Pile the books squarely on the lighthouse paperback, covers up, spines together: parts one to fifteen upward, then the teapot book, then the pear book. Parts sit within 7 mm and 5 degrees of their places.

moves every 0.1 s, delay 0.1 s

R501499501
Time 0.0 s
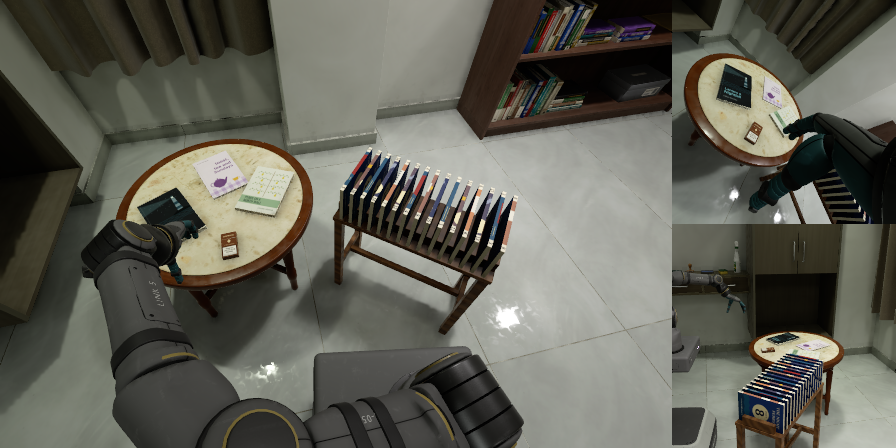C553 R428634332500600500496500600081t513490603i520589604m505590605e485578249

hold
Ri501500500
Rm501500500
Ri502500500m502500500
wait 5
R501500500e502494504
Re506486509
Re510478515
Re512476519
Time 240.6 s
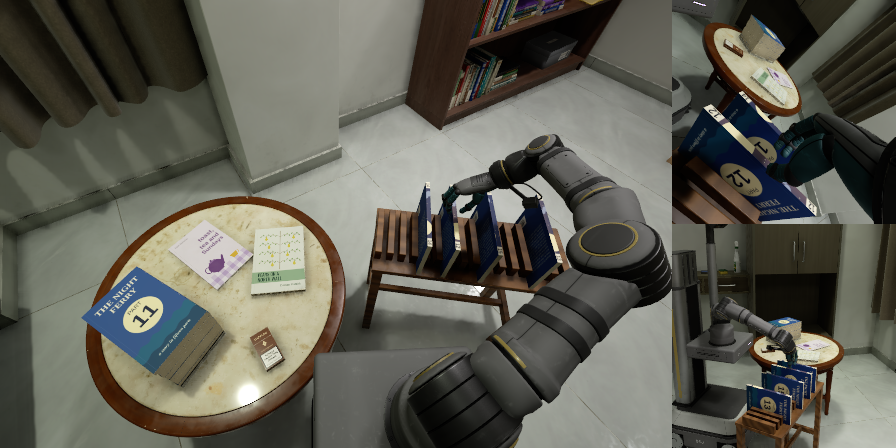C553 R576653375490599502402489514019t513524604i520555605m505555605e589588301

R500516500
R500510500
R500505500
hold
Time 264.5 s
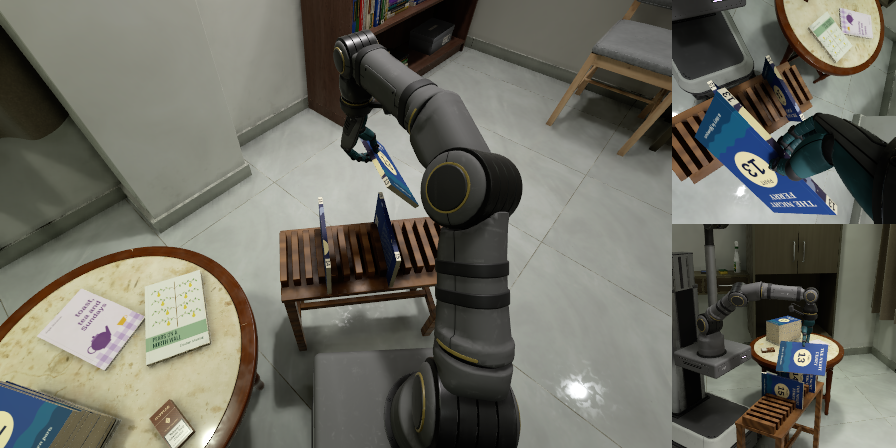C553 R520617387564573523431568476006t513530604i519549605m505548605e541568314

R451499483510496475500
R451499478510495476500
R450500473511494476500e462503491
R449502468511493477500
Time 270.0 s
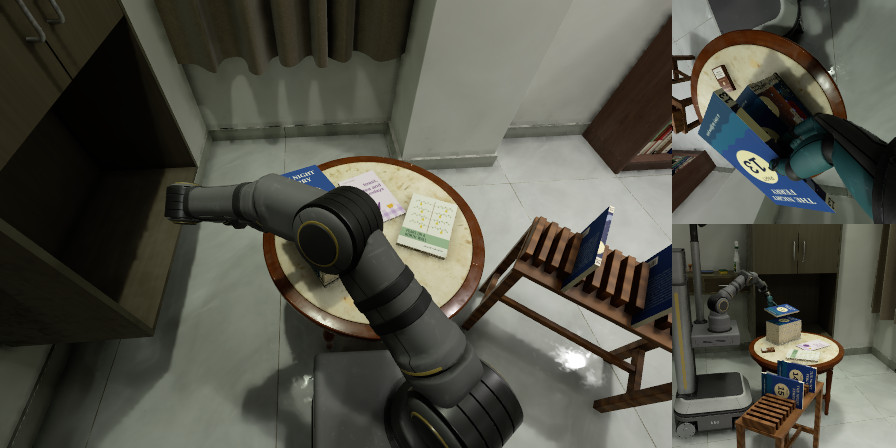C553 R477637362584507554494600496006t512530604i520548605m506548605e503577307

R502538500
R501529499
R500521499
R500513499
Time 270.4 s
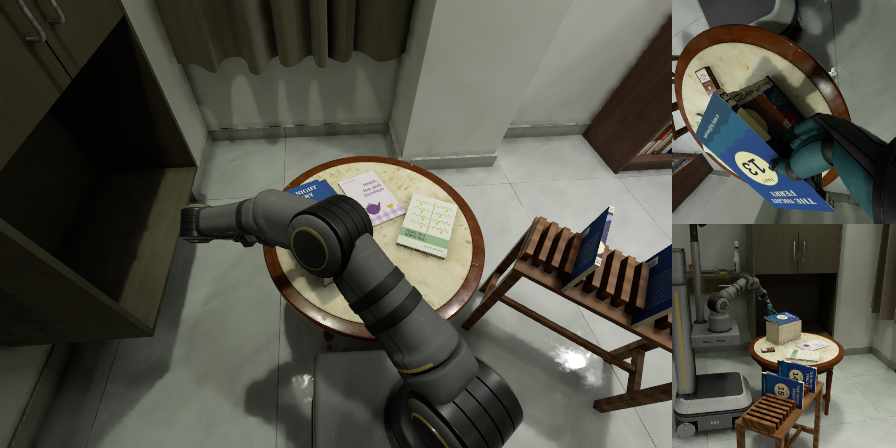C553 R478650362584507554494600496006t512530604i520548605m506548605e500584309

hold
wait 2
R500500500t501511496i500496498m499495498
R500501500t500501500i500500501m500499500
Rt500499500i500501500m500501500
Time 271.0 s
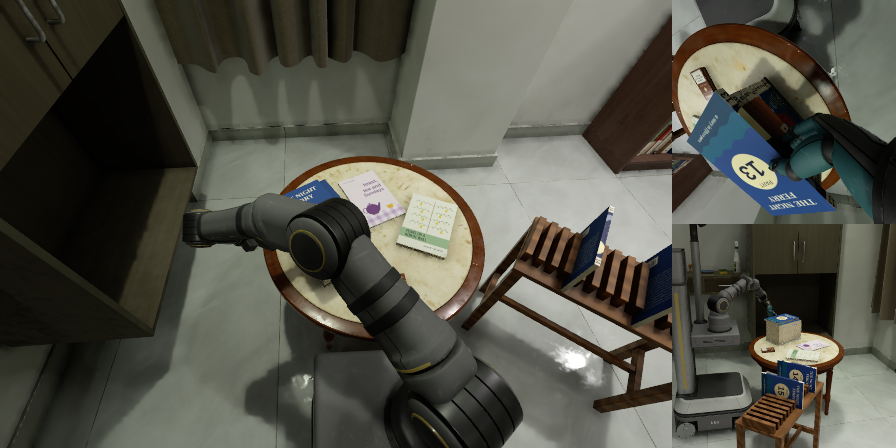C553 R478653362584507554494600496008t512529605i520549605m505549605e500586310

Rt500499500i500502500m500502500
R500501500t500499500i500503500m500503500
R498500499t500499499i500504500m500503500
R493500496500499500500t500495499i500506500m500506500
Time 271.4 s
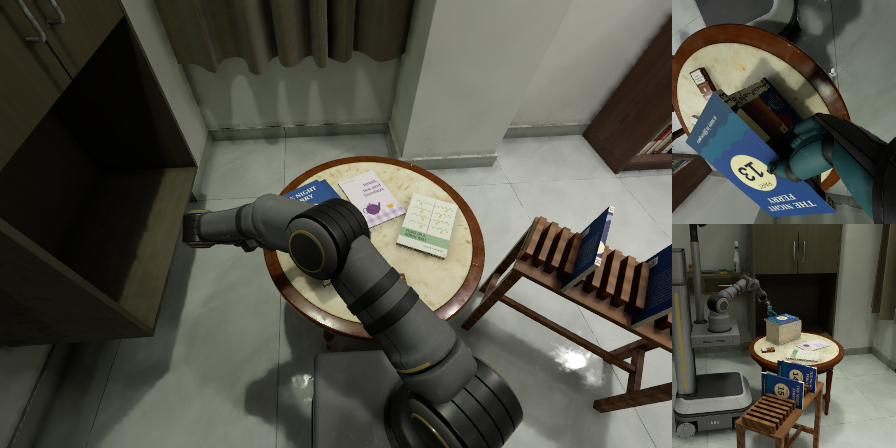C553 R477653362584507554494600496014t512526605i520552605m506551605e499586310

R489499492500498500500t500495499
R486498490500495500500
R486495490500493500500t500499500
R488489495500491500500
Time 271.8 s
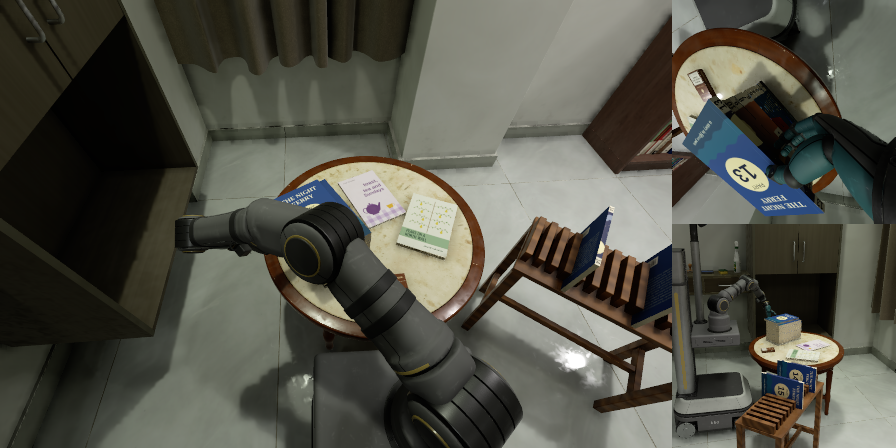C553 R474653359582507557495600496023t512521604i520556605m506556605e498586308

R492483501500490500500
R499485506500492501500
R504491507500495501500
R507497506500498500500
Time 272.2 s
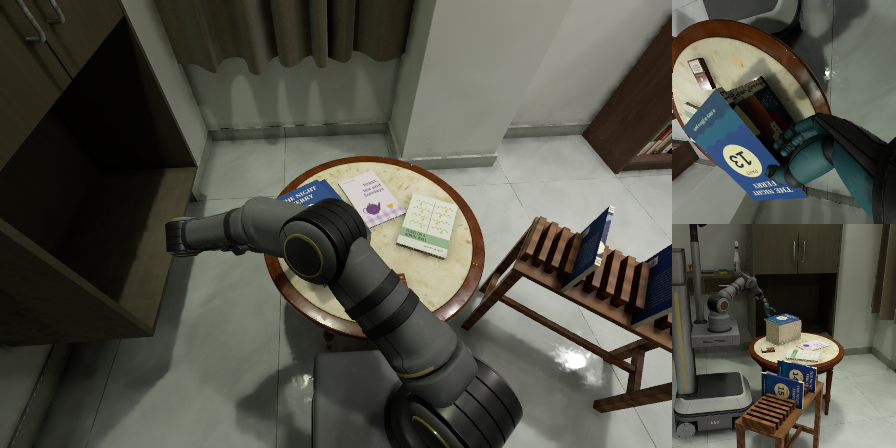C553 R471648360576507565495600495022t512522604i520556605m506556605e499582307

R506499504500499500500e505498504
R505500503
R504499503
R504500503
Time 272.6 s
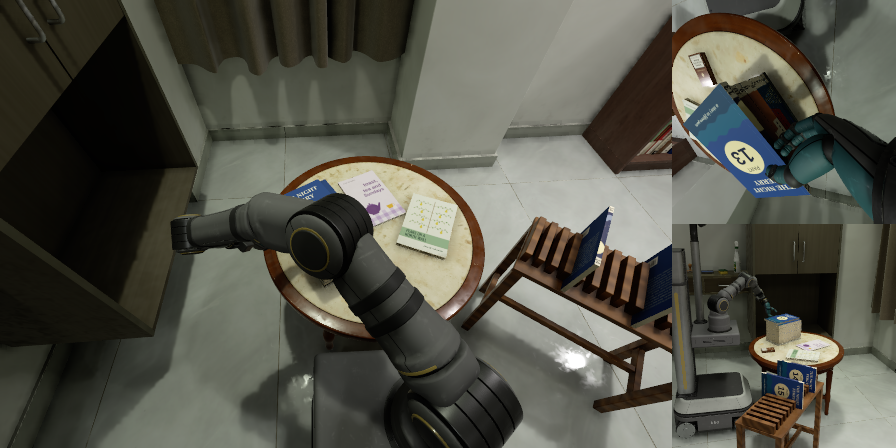C553 R473648361575507566495600495022t512522604i520556605m506556605e500581307

R504499502
R504500502
R504499502
R504500503
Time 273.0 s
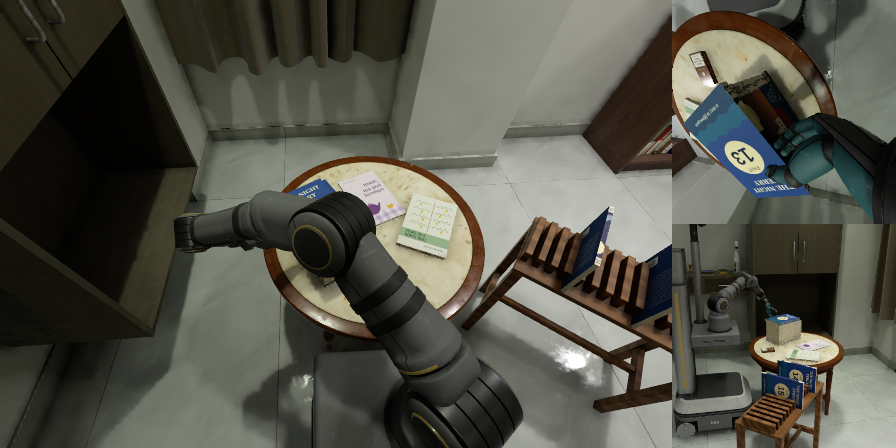C553 R474648362575507566495600495022t512522604i520556605m506556605e501581308

R504499503
R504499503
R504499502i499500501
R504500502
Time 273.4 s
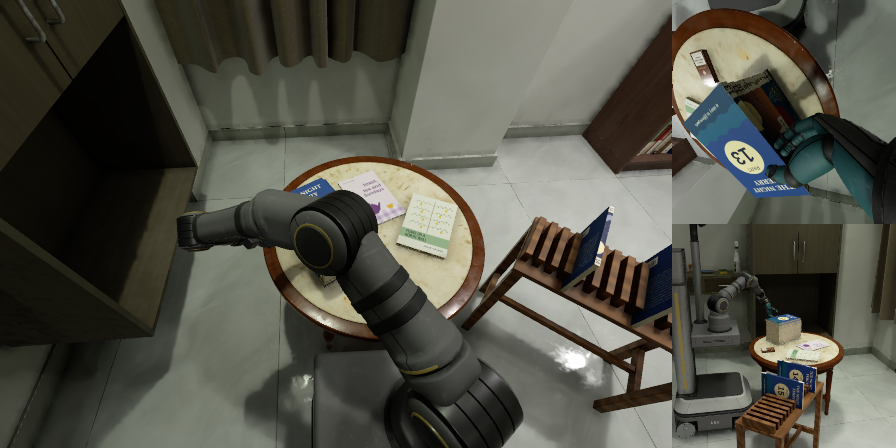C553 R475648363575507566495600495022t512522604i520557605m506556605e502580308

R504500502
R505500503
R504499503
R503499502
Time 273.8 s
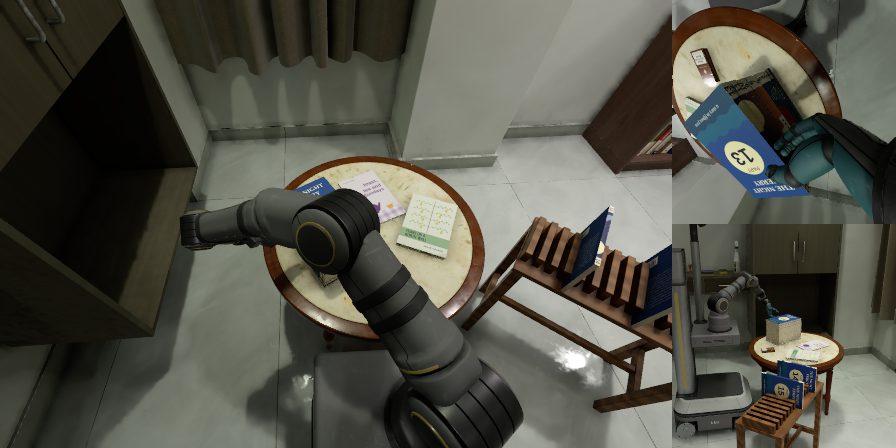C553 R476648363575507566495600495022t512522604i519556606m506556605e502580308

Ri501501499
hold
hold
hold
hold
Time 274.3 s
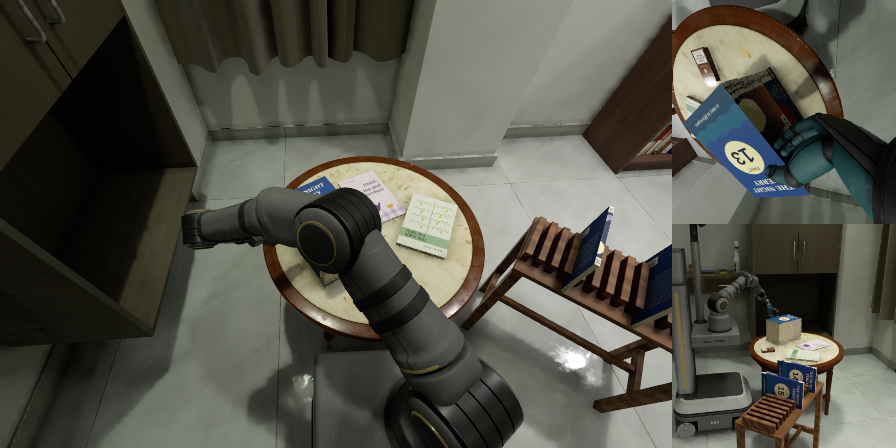C553 R476648364575507566495600495023t512522604i520557605m506556605e503580308

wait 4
R494496494t501501500
R489488490t501506499i499498500m500497499
R489469489t500501500i500499500m500499500
R497451494498501501500t500503500i500499500m500498500
R515447502491506503500t501509498i500496499m500495499
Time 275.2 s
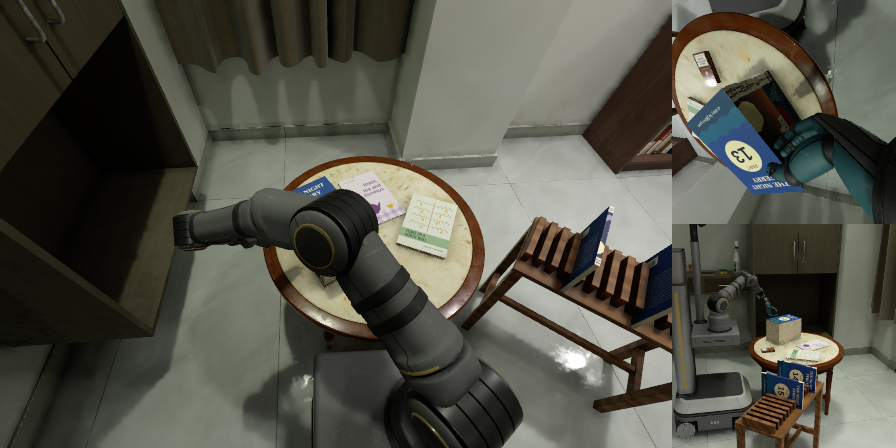C553 R473642361575507566495600495018t513525604i520556605m506555605e503576306

R533456509484511505500t500501500i500500501m500499500
R546473514479515508500t500497501i500500501m500502501
R550487515477516510500m500503501
R551496514477516512500
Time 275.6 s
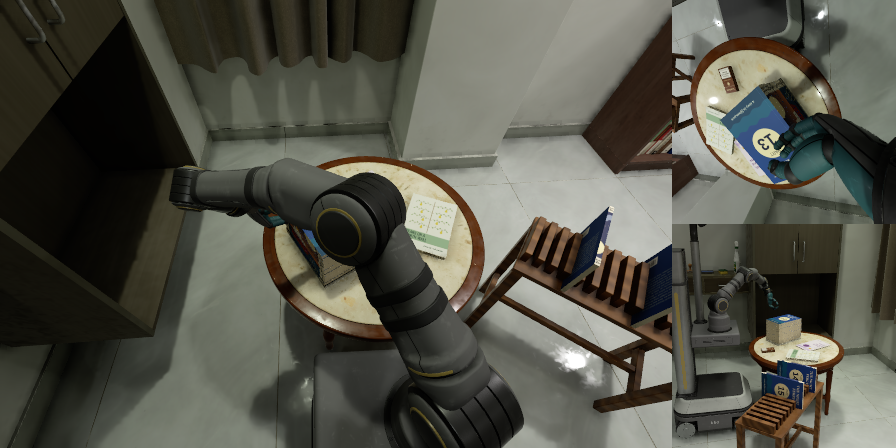C553 R482630363580520556488598482015t513527604i520555606m506553605e510570307

R550501513478516514500
R548504511480516516500e538501516
R546505509481516518500
R543506508483516520500
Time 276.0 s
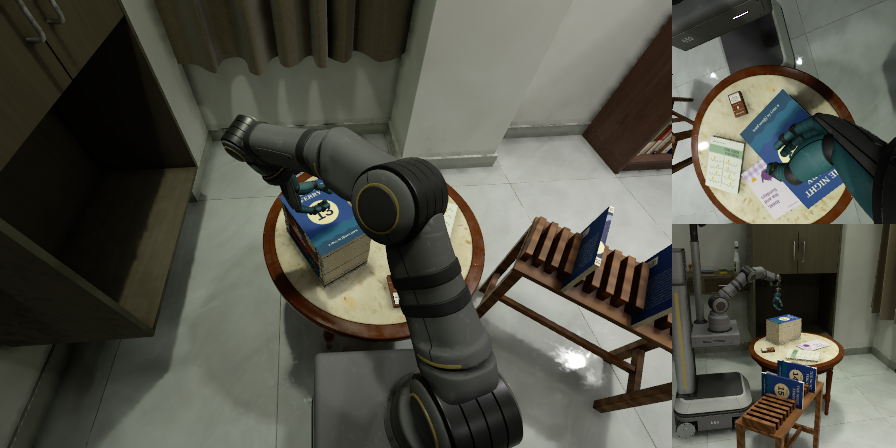C553 R498630366583545532468587461018t513524605i520555606m506555605e522569312

R541506508485516522500
R539506509488516523500
R538506509490516524500
R537506510493516524500
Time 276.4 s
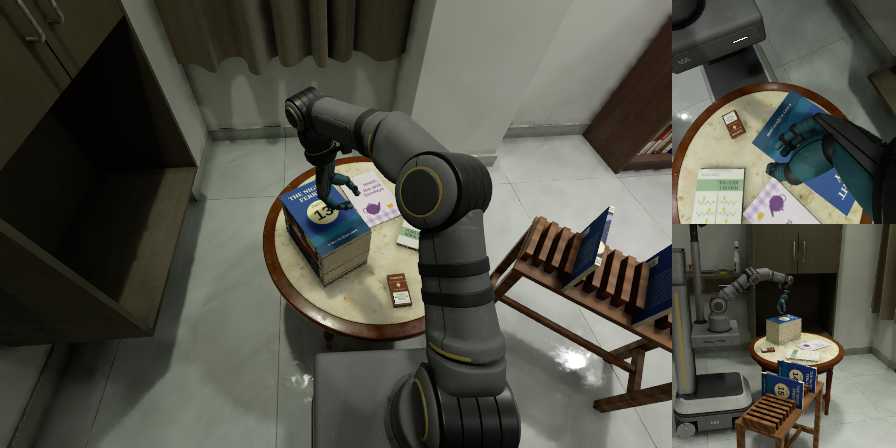C553 R512633368573568507441567455018t513524605i520555606m506555605e535570315

R537506510495517524500
R537505512498517525500
R537505513500517525500
R538505515502517525500
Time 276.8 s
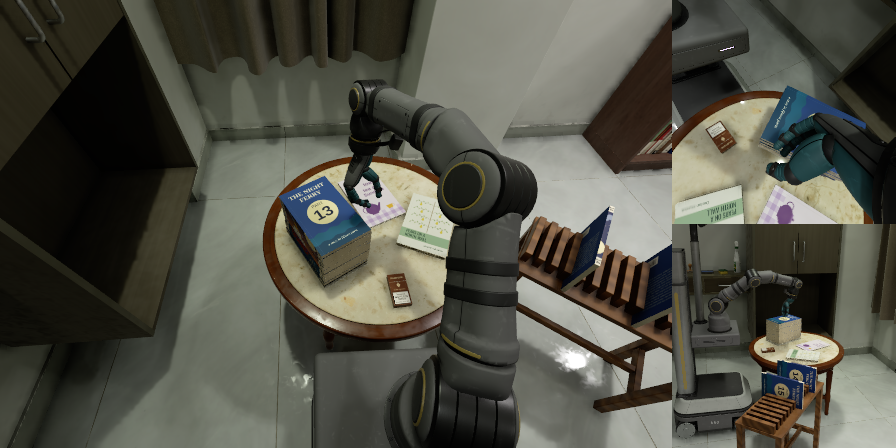C553 R524636371550586489417544465018t513524605i520555606m506555605e548571316

R540506516505517524500
R542506516507518523500
R545508516509519522500
R546511516511519521500
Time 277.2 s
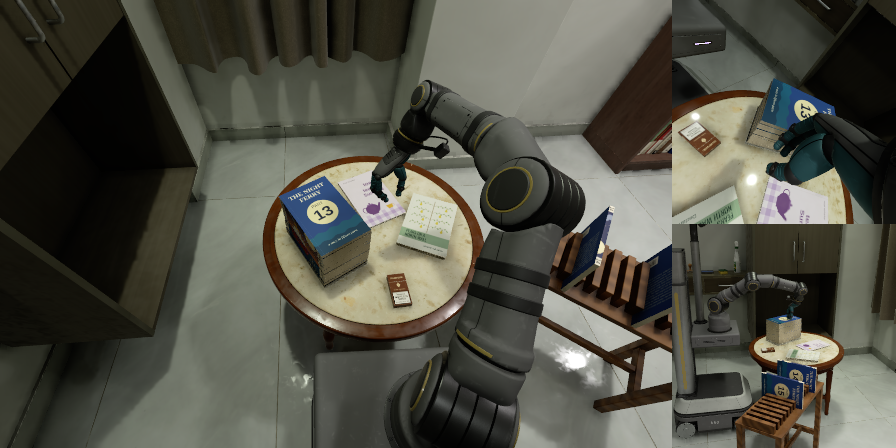C553 R538638377517598487402515488018t513524605i520555606m506555605e566574312

R547512516512518519500
R539511514510515516500
R530508510508511511500
R517505506505507506500
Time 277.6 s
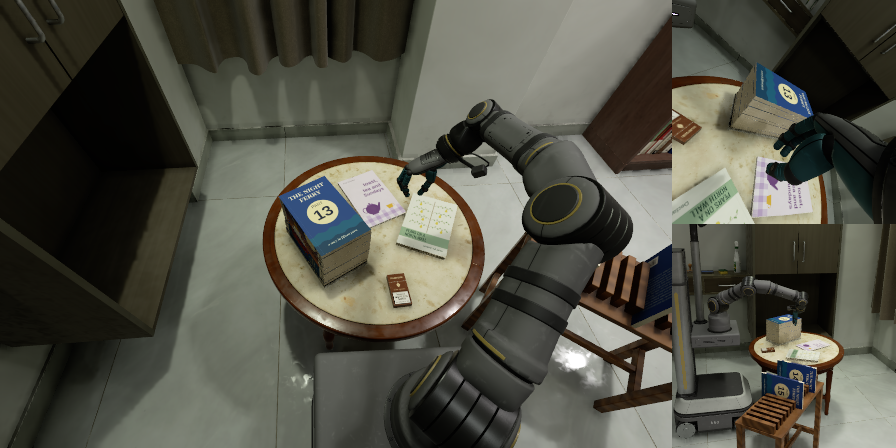C553 R550642382495600497400496507018t513524605i520555606m506555605e575577309

hold
hold
hold
hold
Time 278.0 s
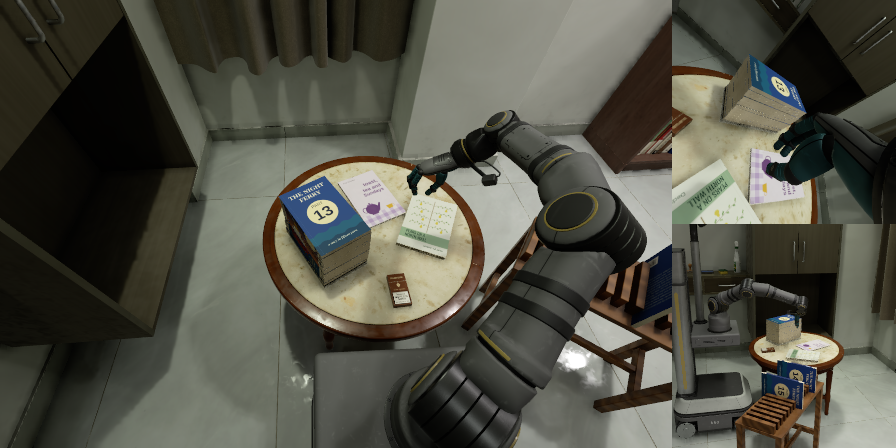C553 R554643383490599502401490513018t513524605i520555606m506555605e578579307

hold
hold
R499500500
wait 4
B501495492
B502486479
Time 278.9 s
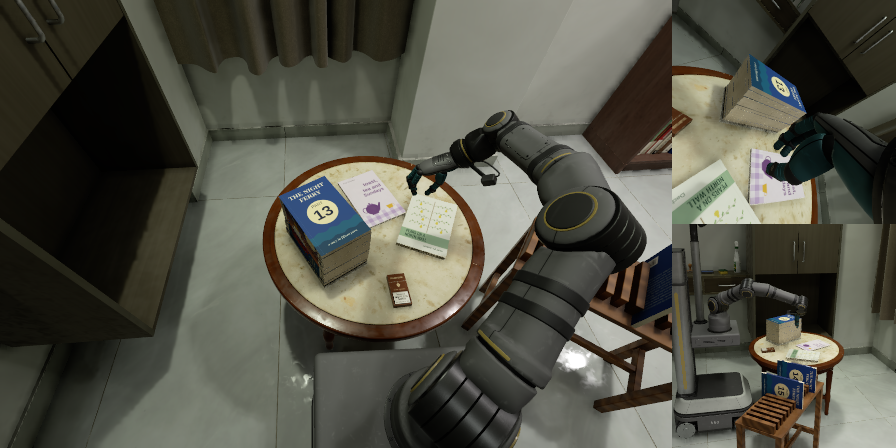C553 R554643383490600502401490513018t513524605i520555606m506555605e578579307

B504475463
B505466450
B505459438
B505454430
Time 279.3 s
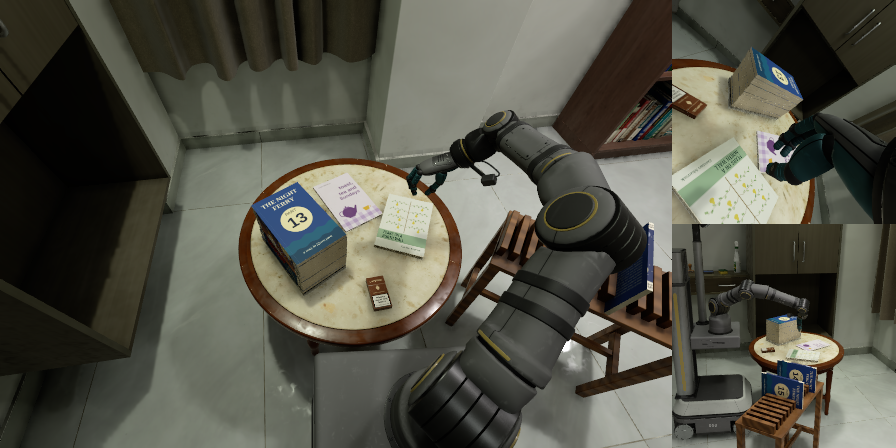C553 R554643383490600502401490513018t513524605i520555606m506555605e582579306

R500499500500500501500 B505451425
B506450425
B505452427
B505456433
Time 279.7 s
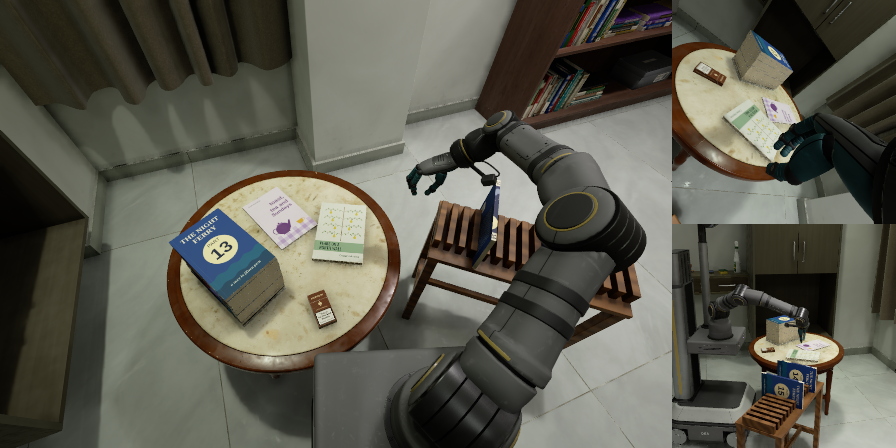C553 R554643383490599502401489513018t513524605i520555606m506555605e578579307

B504462441
B504470453
B503479468
B502490484
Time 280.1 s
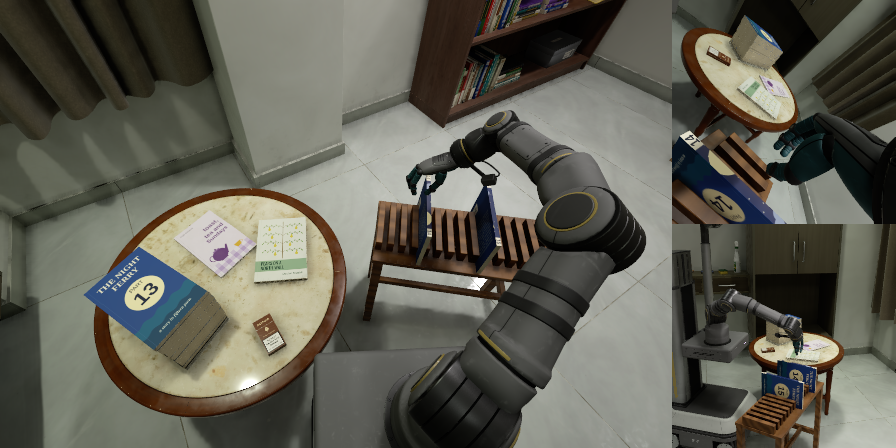C553 R554643383489599502401489513018t513524605i520555606m506555605e579579307

hold
hold
hold
hold
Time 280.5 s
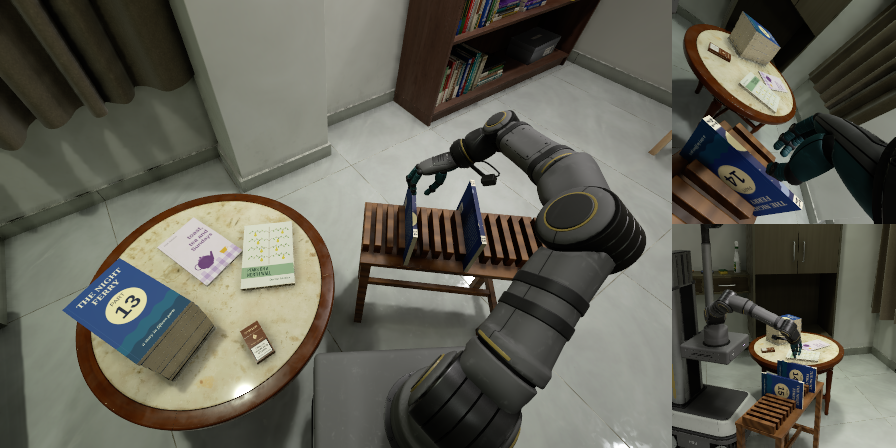C553 R554643383489599502401489513018t513524605i520555606m506555605e578579307

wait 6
R501500500
hold
hold
R498505501
R496512501500499500500
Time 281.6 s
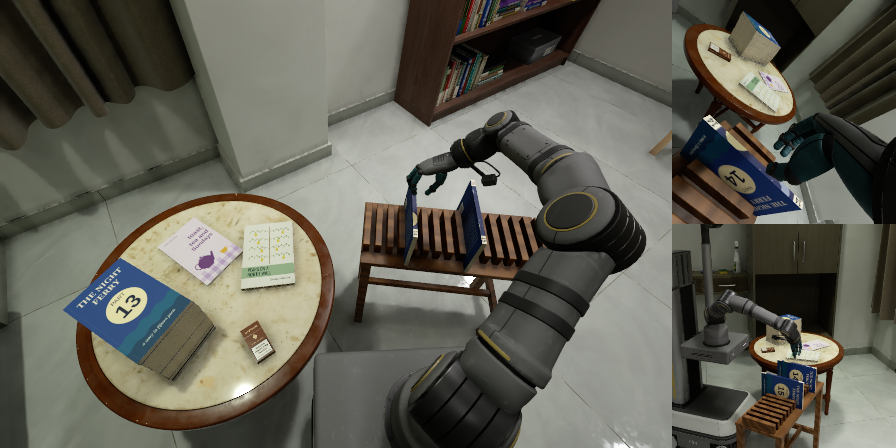C553 R554643383489599502401489513018t513524605i520555606m506555605e578579307

R494522502
R494528502
R496529502500499500500
R498526501
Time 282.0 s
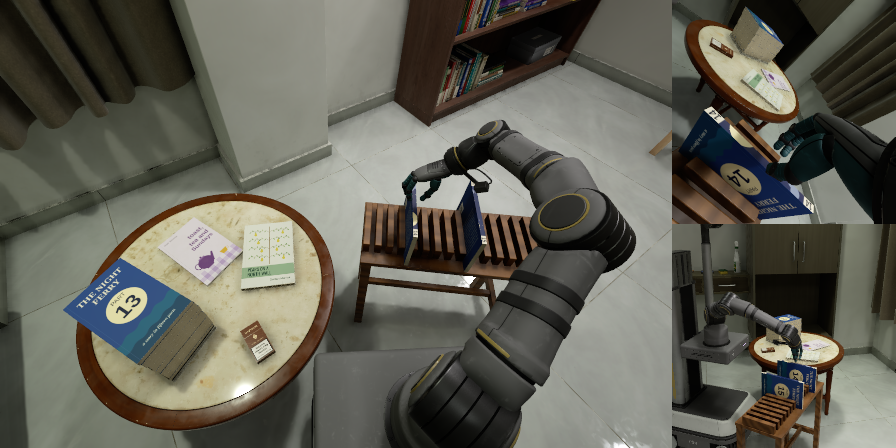C553 R552651384489599501401489512018t513524605i520555606m506555605e578582309

R499520501
R499516500
R500510500
hold
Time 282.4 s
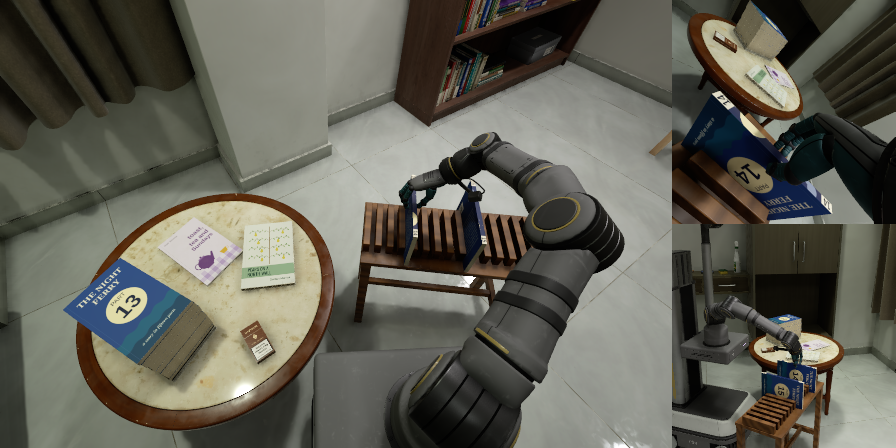C553 R552658384489599501401489511018t513524605i520555606m506555605e579586311

hold
hold
R499500500500500499500t500504500i500496500m500497500
Rt500506500i500493500m500495500
R498500500500500498500m500494500
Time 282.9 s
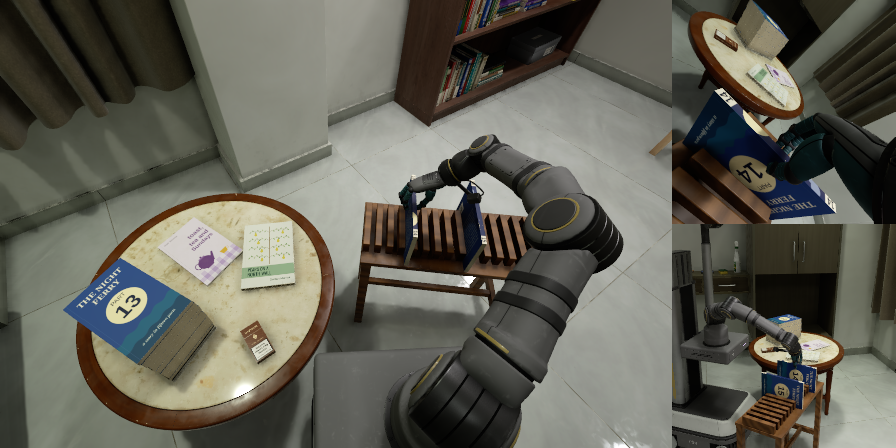C553 R552658384490599501401490511013t513527605i520552606m506553606e579586311

Rt500505500i500493500m500494500
R498499501t500500499i500498500m500494500
R499500501499500499500t500505499i499496499m500498499
R499500500t501514495i498493497m499496497
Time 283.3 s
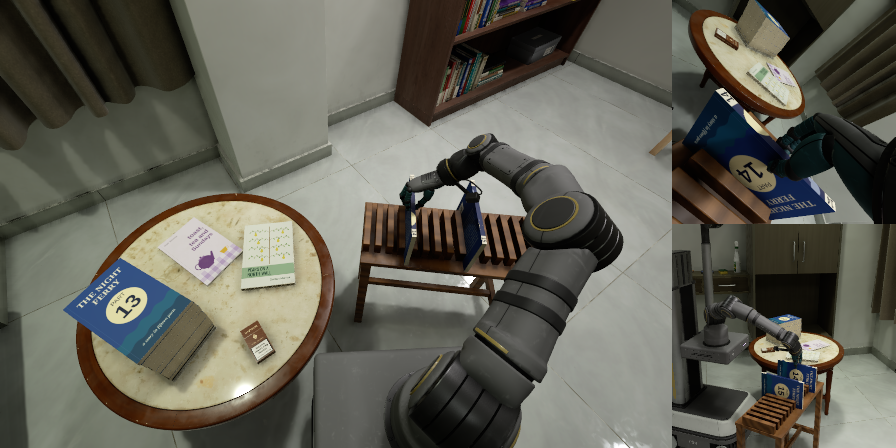C553 R551658384491600501401491511009t513527605i520548606m506548606e578585311

R499500500500500499500t502523491i498490495m499493495
R499498500500500499500t503524490i498489495m499491495
R499495500
R500487500500500497500t502522491
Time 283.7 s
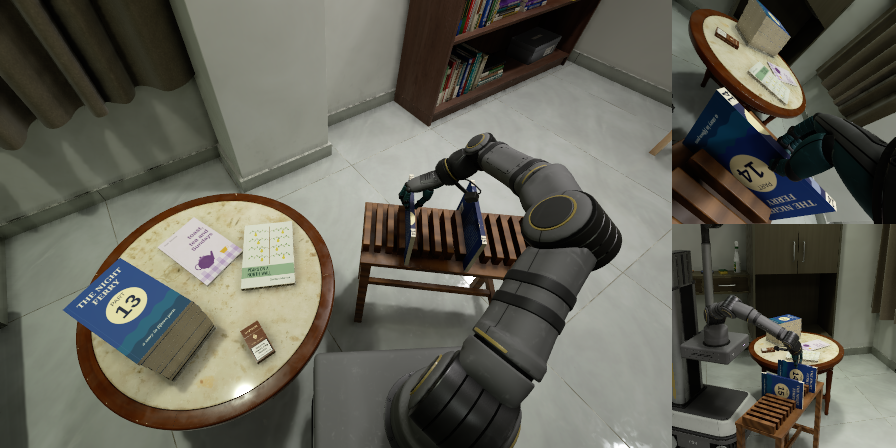C553 R551658384493600501401493511006t513530604i520548606m505548605e578585311

R502476500500500495500i498488495
R502456500499500494500
R502437500499500495500
R501422500
